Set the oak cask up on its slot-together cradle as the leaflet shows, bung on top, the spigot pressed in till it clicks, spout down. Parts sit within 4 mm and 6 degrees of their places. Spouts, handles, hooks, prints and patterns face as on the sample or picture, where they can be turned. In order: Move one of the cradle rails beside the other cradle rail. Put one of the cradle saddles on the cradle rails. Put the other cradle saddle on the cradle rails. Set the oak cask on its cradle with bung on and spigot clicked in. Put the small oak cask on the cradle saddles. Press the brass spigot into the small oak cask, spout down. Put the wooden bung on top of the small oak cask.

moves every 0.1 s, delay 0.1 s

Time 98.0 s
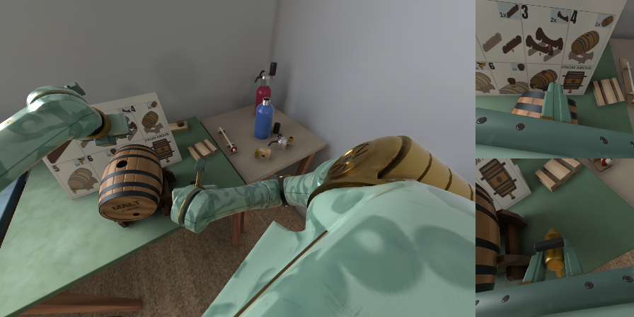C547 R465613319475570567597513523025e537606310 L410578346478573564595502531000e411544239 E452547

R486502477508499500500e486510477
R480503467511499501500e480511468
R475503458514498502500e476510462
R472503455516498502500e474507461
R469502458515498502500e472503463
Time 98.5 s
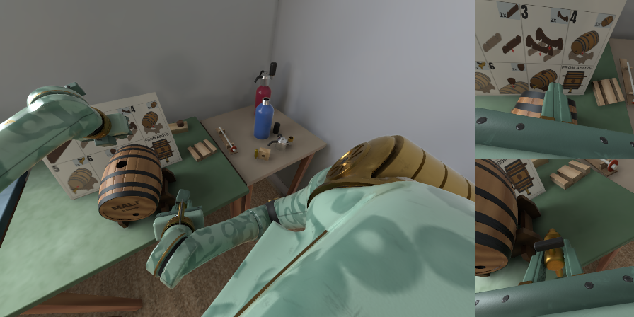C547 R456615304474556579596510525025e528612295 L410578346478573564595502531000e410544239 E452547

R465503463515498501500
R461503468514498501500
R459504472512498501500
R463503477510499500500
R474502484507499500500e473487489
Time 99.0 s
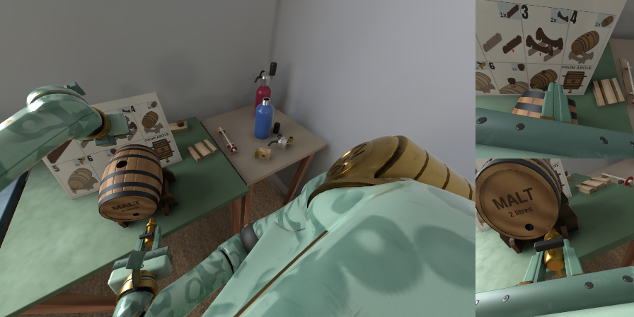C547 R438616285471533590595504529025e511610278 L410578346478573564595502531000e411544239 E452547

R485501491504499500500e482491497
hold
R499500500
hold
hold
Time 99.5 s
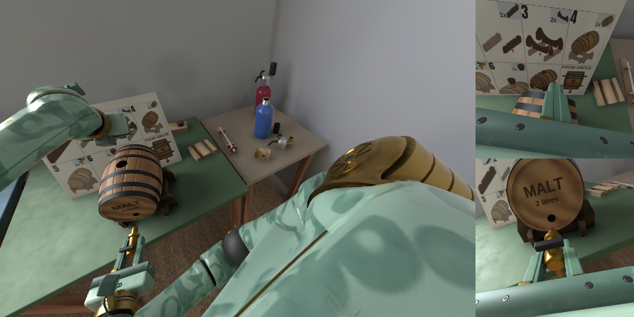C547 R430617280470526592595502531025e503607275 L410578346478573564595502531000e411544239 E452547

R500499502
R499499505
R498497508
R497496511e501500504 L500500500
R497496512500501501500 L500502501
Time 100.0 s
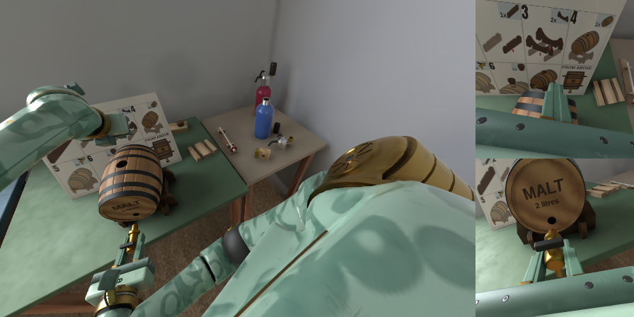C547 R429616283470526592595502531025e503606276 L410578346478573564595502531000e411544239 E452547

R497497512 L500505503
R497497510 L499510506
R498498509e502500503 L498515508
R498499507e503501501 L498517509501501500500
R499499506e502501502 L498516508
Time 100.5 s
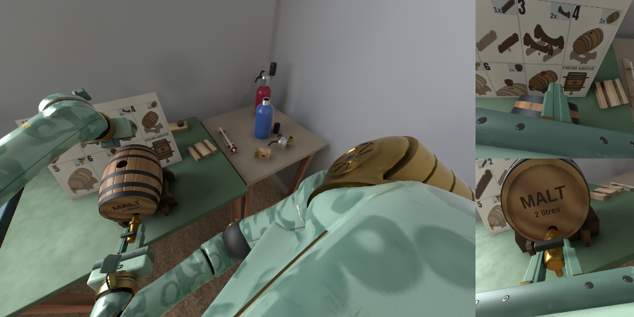C547 R428616288471526592595502530025e503606279 L409583349478574564595502531000e413546241 E452547

R498499507e501501503 L499512504
R498499508e501500503 L501508501
R498499508 L501505498
R498499507 L501503496
R498500506 L501502496
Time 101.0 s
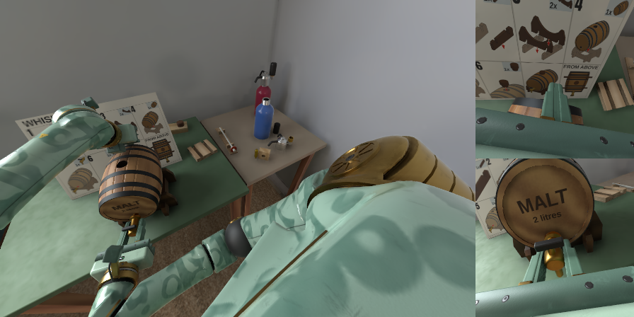C547 R426615292471526592595502530025e503606280 L409588350478573565595502530000e415549242 E452547

R499500504 L501501498
hold
hold
R499499503 L501502497
R498499507 L501503496
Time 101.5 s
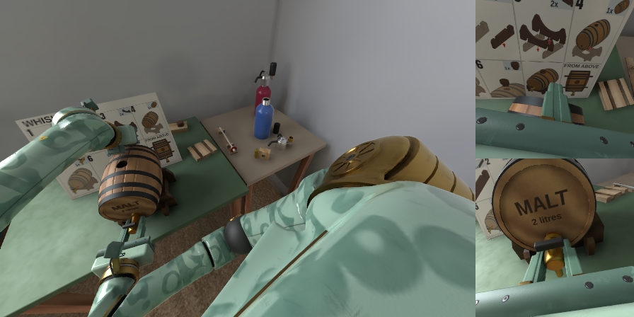C547 R426616294470526592595503530025e503606281 L409588350478573565595502530000e414550242 E452547

R497499509 L502504495500500500500
R497499512 L502506495
R497500512 L502507494
R497500514
R496500515 L502509493
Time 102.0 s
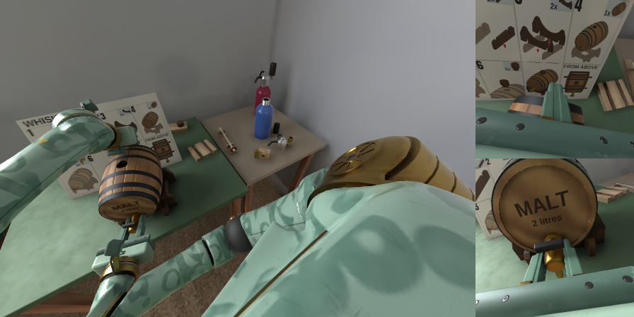C547 R425616295470526592595503530025e503606283 L409588350477571567595502530000e413550241 E452547

R496500516
hold
hold
R498499511
R499499506 L501510493
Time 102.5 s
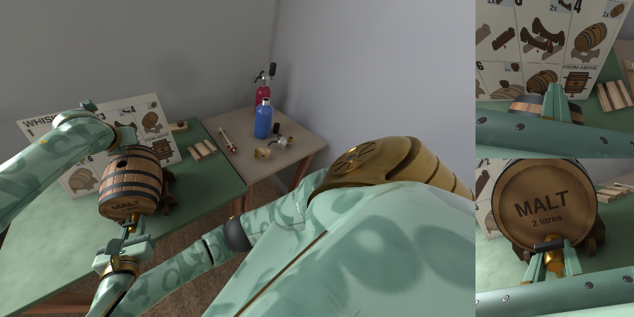C547 R425616295470526592595503530025e503606283 L409588350477570568595502530000e412551241 E452547

R500499503 L501509494497500499500
R501500500500500500500 L501507495
R501500499
L501506497
R500500499 L500504499499500500500
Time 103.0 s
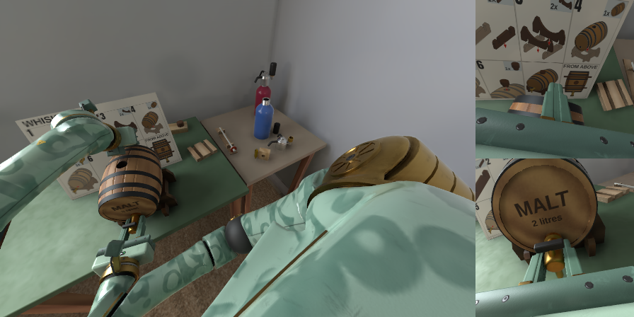C547 R425616294470526592595503531025e503606282 L409588349478570567595501530000e412551240 E452547

R501500498 L500501500500500500500
L500499501500500500500
R501500497 L500497502
hold
hold
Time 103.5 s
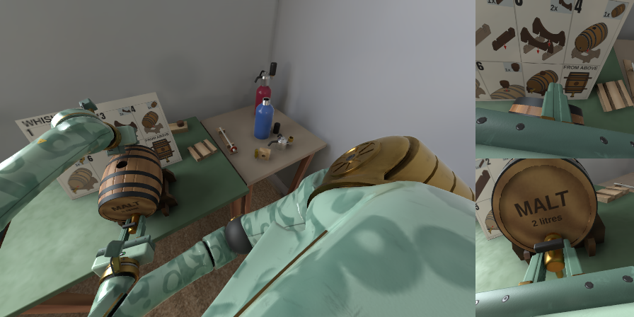C547 R426615294470526592595503530025e504606282 L409587349477570567595502530000e413550240 E452547

hold
R501500497500500500525
hold
hold
hold
hold
